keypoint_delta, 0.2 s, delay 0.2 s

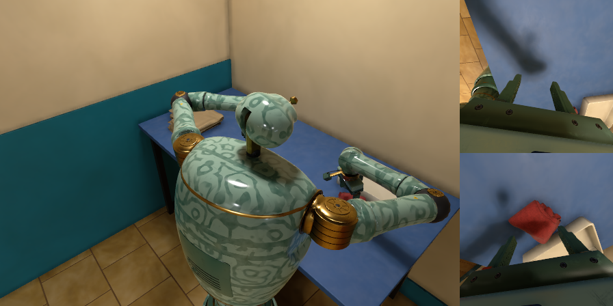R 443 880 869, 20 97 16, -24 -11 96, 85. L 89 777 1054, 8 100 3, 93 -9 37, 60. Base. Camera 1778, -2 61 80, 100 4 0

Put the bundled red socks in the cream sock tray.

R502503501467507495522497500 L500500500
